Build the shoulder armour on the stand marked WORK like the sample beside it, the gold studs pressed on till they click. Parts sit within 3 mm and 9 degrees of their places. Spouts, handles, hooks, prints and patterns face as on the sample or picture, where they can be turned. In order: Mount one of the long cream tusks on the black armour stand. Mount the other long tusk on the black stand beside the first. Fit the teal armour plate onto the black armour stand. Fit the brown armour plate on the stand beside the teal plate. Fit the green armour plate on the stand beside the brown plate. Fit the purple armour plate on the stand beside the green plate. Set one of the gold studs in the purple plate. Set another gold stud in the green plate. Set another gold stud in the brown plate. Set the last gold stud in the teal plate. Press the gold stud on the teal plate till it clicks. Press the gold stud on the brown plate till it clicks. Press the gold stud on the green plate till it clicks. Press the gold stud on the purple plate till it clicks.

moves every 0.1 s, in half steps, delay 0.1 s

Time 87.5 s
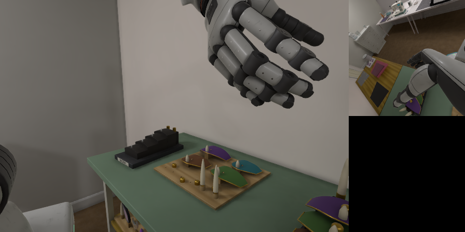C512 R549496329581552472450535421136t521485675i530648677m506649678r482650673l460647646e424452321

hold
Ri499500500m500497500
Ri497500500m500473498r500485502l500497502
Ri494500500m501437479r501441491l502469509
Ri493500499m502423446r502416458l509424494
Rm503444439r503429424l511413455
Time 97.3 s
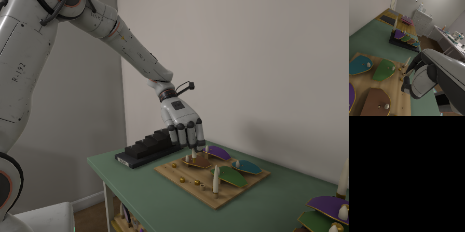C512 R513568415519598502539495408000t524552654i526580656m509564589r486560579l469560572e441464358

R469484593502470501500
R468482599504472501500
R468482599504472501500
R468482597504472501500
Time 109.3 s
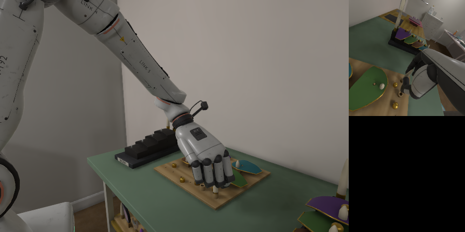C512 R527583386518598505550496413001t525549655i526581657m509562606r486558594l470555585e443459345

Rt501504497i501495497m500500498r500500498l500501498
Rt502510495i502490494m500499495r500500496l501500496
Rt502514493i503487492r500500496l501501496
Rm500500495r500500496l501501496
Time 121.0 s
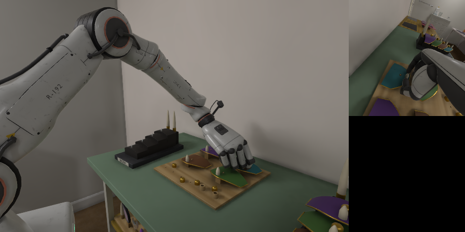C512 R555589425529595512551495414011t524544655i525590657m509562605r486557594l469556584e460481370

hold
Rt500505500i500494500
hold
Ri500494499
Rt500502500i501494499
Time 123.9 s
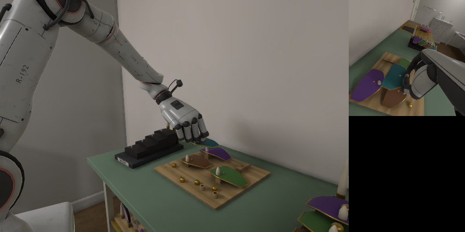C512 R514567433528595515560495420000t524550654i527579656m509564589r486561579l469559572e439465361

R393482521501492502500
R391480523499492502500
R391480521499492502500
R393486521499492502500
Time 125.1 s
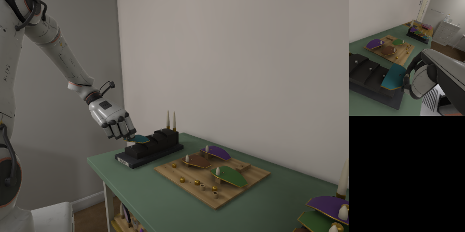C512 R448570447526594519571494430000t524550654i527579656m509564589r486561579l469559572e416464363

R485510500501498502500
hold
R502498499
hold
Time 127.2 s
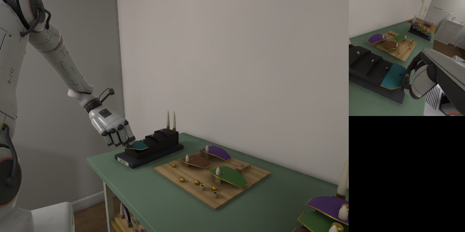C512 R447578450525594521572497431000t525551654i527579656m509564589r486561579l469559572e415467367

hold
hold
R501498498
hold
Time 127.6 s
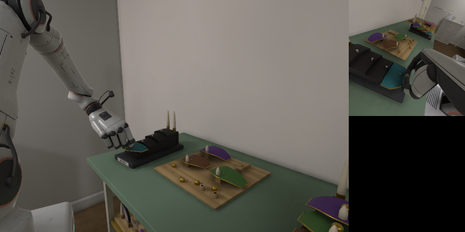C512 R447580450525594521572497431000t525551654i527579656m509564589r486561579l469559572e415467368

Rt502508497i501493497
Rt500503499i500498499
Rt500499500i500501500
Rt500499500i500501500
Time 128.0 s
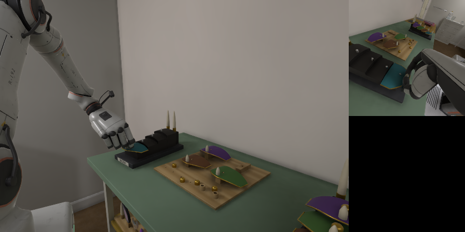C512 R447580450525594521572497431000t525550654i526580657m509564589r486561579l469559572e415467368

Rt500498500i500501500
Rt500498499i500502499
Rt500494500i499507499m500499503r500499502l500499502
Rt500494500i499508500m500499508r500500505
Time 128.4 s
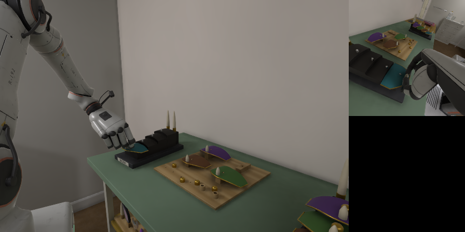C512 R447580450525594521572497431004t525548654i526582656m509564589r486561579l469559572e415467368

Rt500497500m500497511r500497508l501497507
Rm500498510r500498504l501499504
R501496498t500501500m500500508r500496506l501498508
R501482498m500501505r500498507
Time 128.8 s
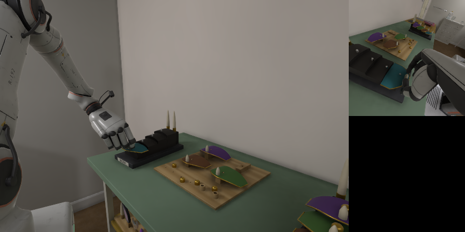C512 R447580450525594521572497431010t525543654i525590657m509561601r486559586l469557578e415467368

R503466497m500501503l501499506
R512452493m500500502r500500503
R528446489r500500501
R556454482
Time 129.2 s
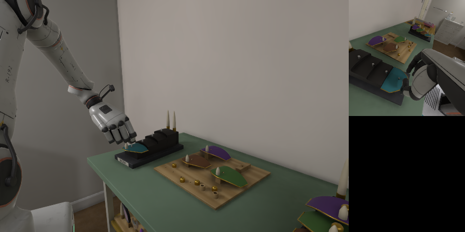C512 R449572449525594522572497431010t525544654i525590657m509562605r486557593l470555584e415465365

R581470474
R595494469498498499500
R598512466
R595524467498500499500
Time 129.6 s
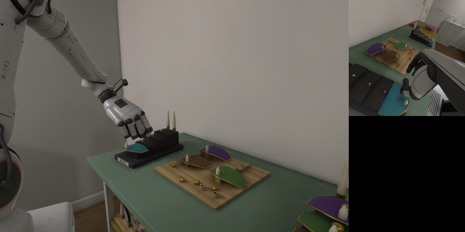C512 R466568444524595521573497432010t525544654i525590657m509561605r486557593l470556585e421461358

R597528468498500499500
R598530466498498499500i499500500
R595528467
R591524468
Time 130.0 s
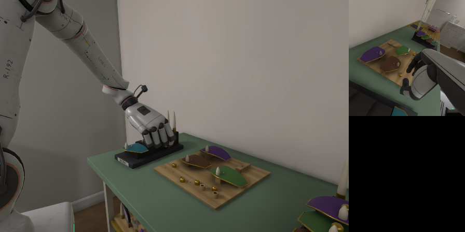C512 R488574437522595520574497433010t525544654i525590657m509561605r486557593l470556585e427461356

R587522469499500498500
R564516476
R543510485
R523504492501500498500
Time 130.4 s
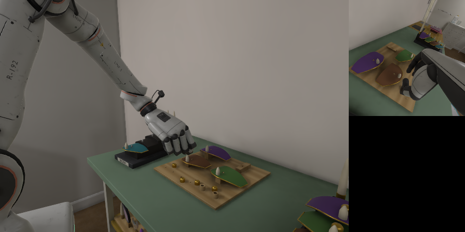C512 R504579432522595520574496433010t525544654i525590657m509561605r486557593l470556585e433462356

hold
hold
hold
hold
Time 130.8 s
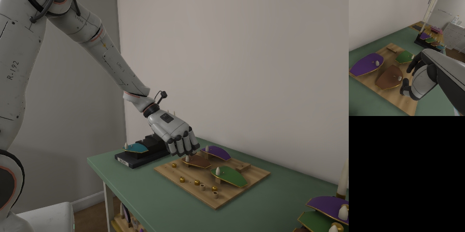C512 R506579431523595520574496433010t525544654i525590657m509561605r486557593l470556585e434462357

hold
R499498498
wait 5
R507508506
R515518514
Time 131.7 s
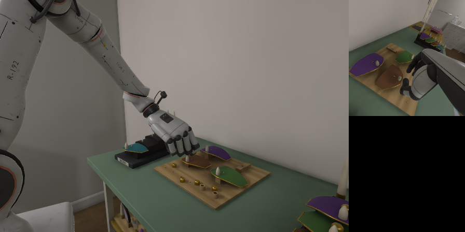C512 R506579432523595520574496433010t525544654i525590657m509561605r486557593l470556585e434462357

R516526517
R513526514
R509524506
R502522499
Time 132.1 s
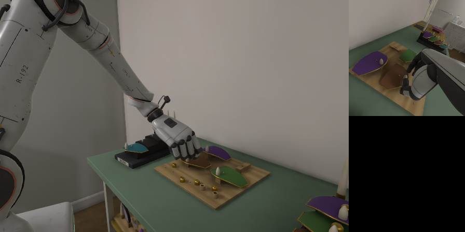C512 R509585435523595519574496433010t525544654i525590657m509561605r486557593l470556585e437465362

R501512498
hold
hold
hold
hold
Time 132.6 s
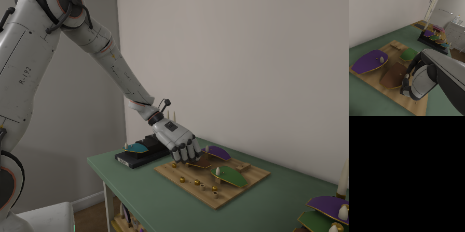C512 R509588435523595520574496433010t525544654i525590657m509561605r486557593l470556585e438467364

Rt500502500i501497500
Rt500505500i501495500
hold
Ri500495500
Rt499502500i500495500
Ri500495500
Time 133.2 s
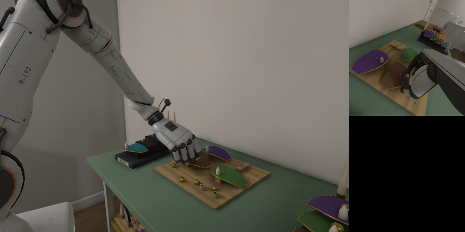C512 R509588435523595520574496433003t525549654i526585657m509561605r486557593l470556585e438467364

Rt500503500i501495500
Rt500499500i500499499
Rt501503498i501496497m500500498r500501499l500500498
Rt501507496i501493495m500499495r500500496l501500496
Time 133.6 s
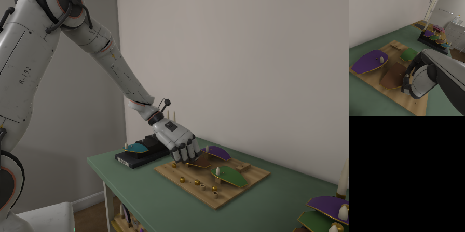C512 R509588435523595520574496433000t524550655i526581657m509561605r486557593l470556585e438467364

Rt502510495i502491495
Rt501509496m500500495r500500496l501501496
Rt501509497i501491497m500500495r500500496l501501496
Ri501491496r500500496
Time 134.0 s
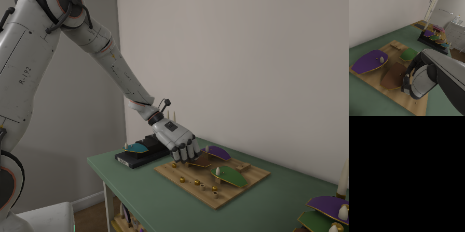C512 R509588435523595520574496433000t525551653i526580656m509561600r486557589l470556580e438467364

Rm500500496r500501496l500501497
R499496498m500500496r499501496l500501497
R499480498
R496464499m500501496r499501496l500501497
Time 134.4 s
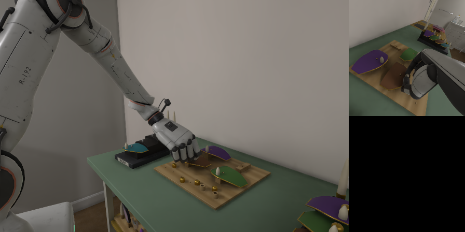C512 R509588435523595520574496433000t524551654i526580656m509561595r486557584l470557576e438466364

R486454505
R470452511
R443456520500498500500m500502498r500502499l500501499
R422462531
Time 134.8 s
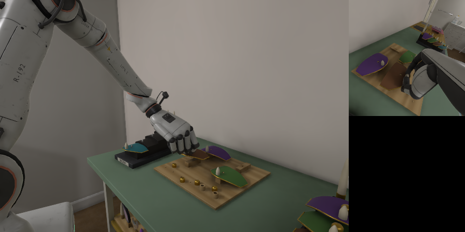C512 R506579437523595520574496433000t524551654i526580656m509562591r486558581l469558573e435464360

R415460533499498502500
R415454533499496502500r499502499
R414448535501496502500
R414450535
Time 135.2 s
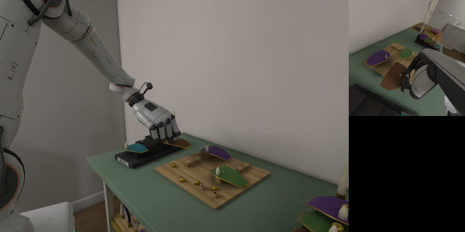C512 R488570444523595520576496435000t524551654i526580656m509564589r486560580l469559573e428462359

R410464536501498502500
R407482538501496502500
R414508535
R423528532
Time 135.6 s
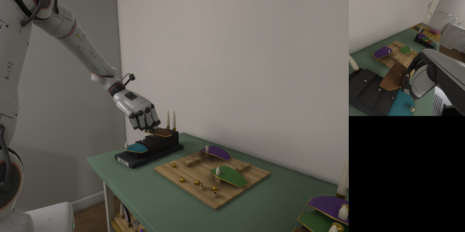C512 R469562452522595521577497436000t524551654i526580656m509564589r485561580l469559572e422463360

R442538522499498502500
R465530514
R484518506501498502500
hold
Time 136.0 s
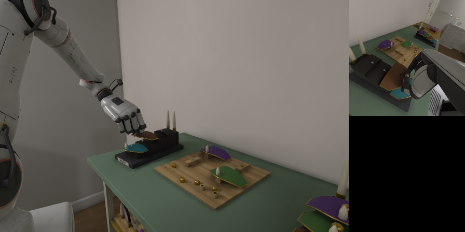C512 R456568458521595521577497437000t524551654i526580656m509564589r485561580l469559572e418466367

hold
hold
hold
hold
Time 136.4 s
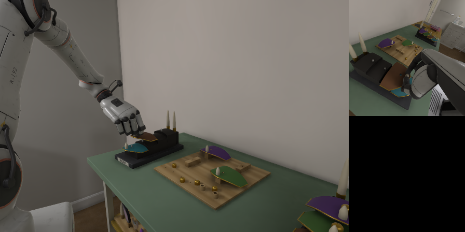C512 R455569458520596522578498437000t524551654i526580656m509564589r485561580l469559572e418467367

hold
R505506503
R510514509502500501500
R510518509
R507516504
R502516501
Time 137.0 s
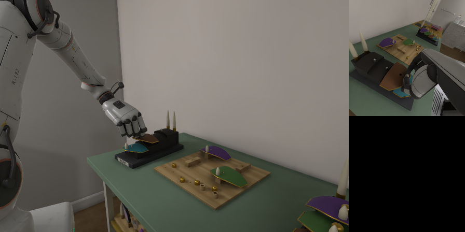C512 R456572460520595522578498437000t524551654i526580656m509564589r485561580l469559572e419468369

R501514498
R501512498
R501512498
R499508498
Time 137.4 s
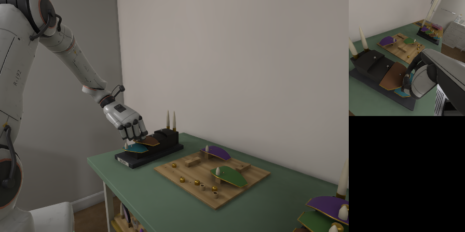C512 R457576460520595522578498437000t524551654i526580656m509564589r485561580l469559572e419469370

hold
hold
Rt501507497i501494497
Rt500502499i500498499
Rt500499500i500501500
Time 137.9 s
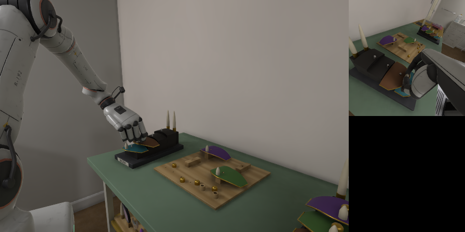C512 R457577460520595522578498437000t524551654i526580656m509564589r485561580l469559572e419469371

R501498498t500498500i500501500
Rt500498500i500502500
Rt500498500i500502500
Rt500495500i499507500m500499502r500499502l500499502
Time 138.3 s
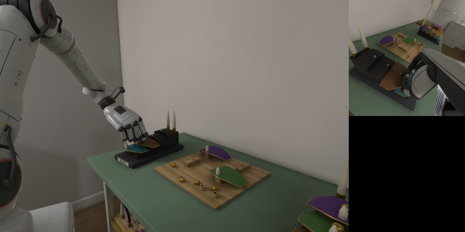C512 R457577460520595522578498437003t524548654i526582657m509564589r485561580l469559572e419469371

Ri499507500m500499508l500500504
Rm500497511r500497508l501497507
Rm499498510r500498506l502496506
Rm499500508l501498506
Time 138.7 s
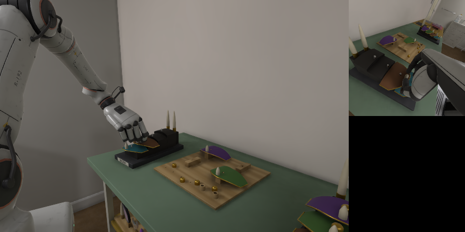C512 R457577460520595522578498437010t524544654i525589657m509561598r485558585l469557578e419469371

Rm500500503r500500503l501499504
R501496498m500501503r500500503
R501480498r500500503l501500502
R501462496m500501502r500500503l501500502
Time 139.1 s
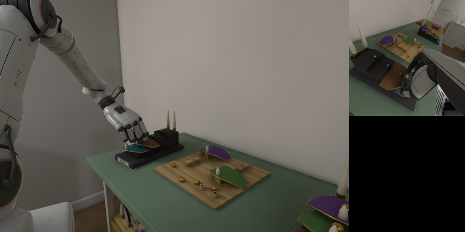C512 R457576460520595522578498437011t524544654i525590657m509561604r486558590l469555583e419469371

R514450487500502500500r500500503
R529450475500504500500
R552458458500506500500r500499502
R571470442501510498500
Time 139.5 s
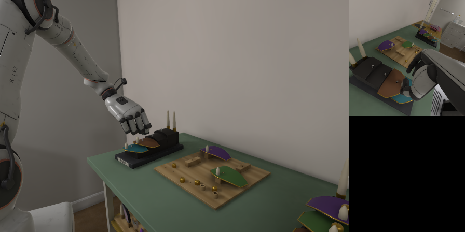C512 R461566457520595522577499436011t524544654i525590657m509562605r486558593l470555585e420466366

R584488433501512498500
R587504430498512499500
R584516431498514499500
R584520431499514498500
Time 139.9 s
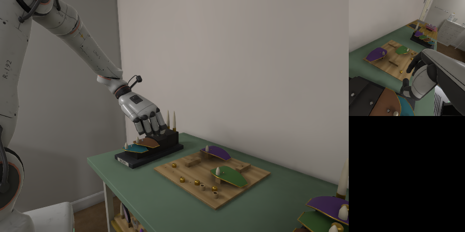C512 R480565442522595520571499430011t524544654i525590657m509562605r486557594l470555585e425461357

R584522431499512498500
R584522431499512498500
R584522433499512498500
R584522431497514497500
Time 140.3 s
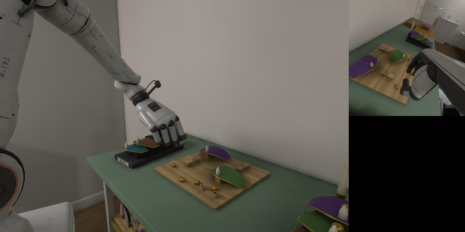C512 R498570428524595518564498424011t524544654i525590657m509562605r486557594l470555585e430460352

R585522429497514495500
R584522433499514496500
R579520434499512498500
R574518439499510498500
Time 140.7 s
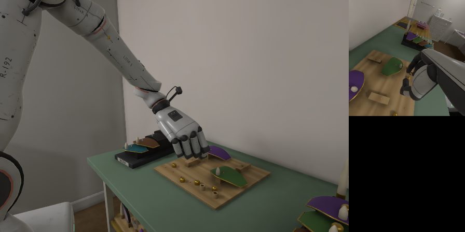C512 R517575413527595515557497418011t524544654i525590657m509562605r486557594l470555585e436460351

R561514450499508498500
R542508466
R521502483499502498500
hold
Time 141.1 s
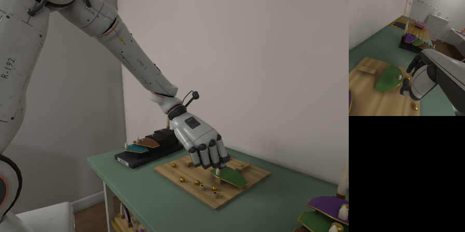C512 R529577404527595513553496415011t524544654i525590657m509562605r486557594l470555585e441461350

hold
hold
hold
hold
hold
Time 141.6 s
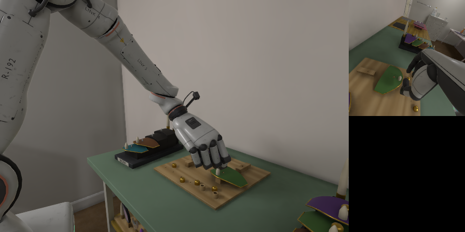C512 R529578404528595512553495415011t524544654i525590657m509562605r486557594l470555585e442461350

R510508503
R518518509
R520526509502502501500
R516528508
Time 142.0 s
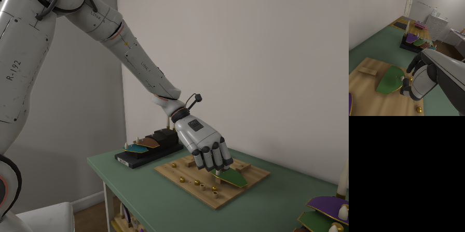C512 R532580405528595512552496415011t524544654i525590657m509562605r486557594l470555585e444462352

R509526504
R502522501
R501510498
hold
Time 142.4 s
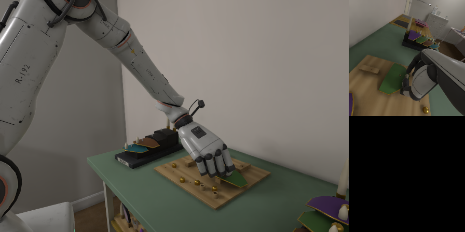C512 R534586407528595513552496415011t524544654i525590657m509562605r486557594l470555585e447465356

R499498498
hold
Rt500503501i500497500
Rt500505501i500495500
hold
Rt500504500i501495500
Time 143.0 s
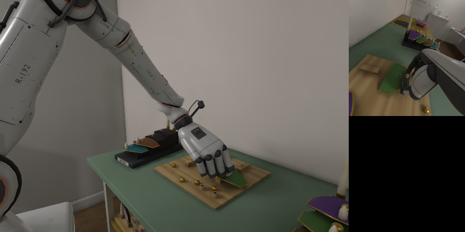C512 R534586407528595513552496415007t524546655i525587657m509562605r486557594l470555585e447465356

Ri501495500
Rt500502500i501495500
Rt500503500i500494500
Rt500501499i500498499
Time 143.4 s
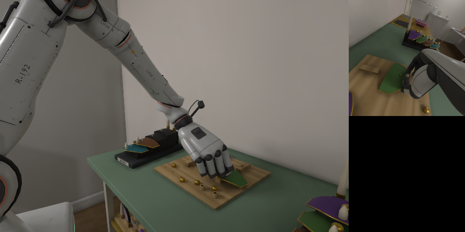C512 R534586407528595513552496415001t524550655i526582657m509562605r486557594l470555585e447465356

Rt501505497i501495497m500500497r500501497l500501497
Rt502509495i502492494m500499495r500500496l501500496
Ri502491494r500500496l501501496
Rt501510496i502490495m500500495r500500496l501501496
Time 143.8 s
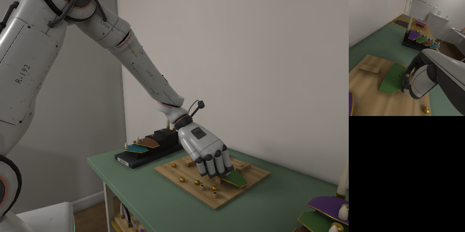C512 R534586407528595513552496415000t525551654i526580656m509562602r486557591l470556582e447465356

Rm500500495r500500496l501501496
Rr500501496
Rm500500496r500501496l500501497
R499496498m500500496r500501496l500501497
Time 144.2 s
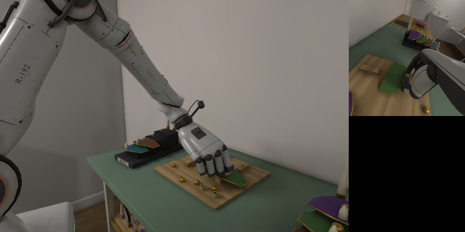C512 R534586407528595513552496415000t525551654i527580656m509561596r486557586l470557578e447465356

R501482498
R498466499m500501496r500501497l500501497
R488454505
R477454517500498500500r499502498l500501498
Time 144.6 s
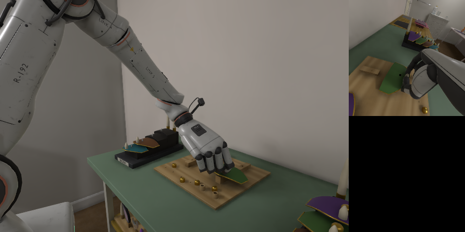C512 R534583407528595513552496415000t525551654i527580656m509562592r486558582l469558574e446464355

R457462538500494500500m500502498r499502498
R438474554500494500500
R428476560500492500500
R427472564500492500500
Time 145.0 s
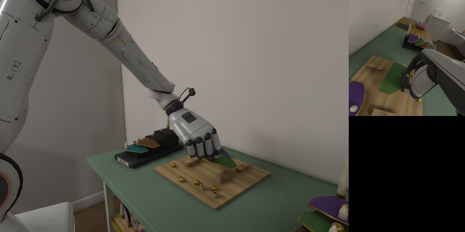C512 R524575415528595514555496416000t525551654i527580656m509564589r486560580l469559573e441462354

R427466564502492501500
R428466562501492502500
R427464564501490502500
R427466564501490502500
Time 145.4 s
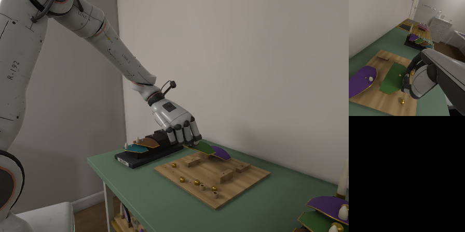C512 R508568429527595515559496420000t525551654i527580656m509564589r486560580l469559572e435462356

R427466566502492501500
R429466564502492501500
R427470566501490502500
R425478565501488502500
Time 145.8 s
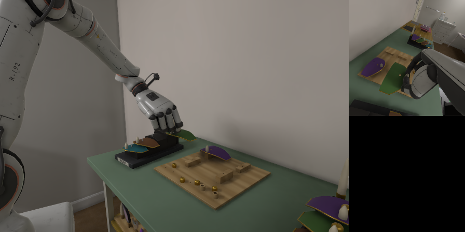C512 R492561444526595517564496424000t525551654i527580656m509564589r486560580l469559572e430463360

R425494565502490501500
R427508564502492501500
R432524561502492501500
R441532553502494501500
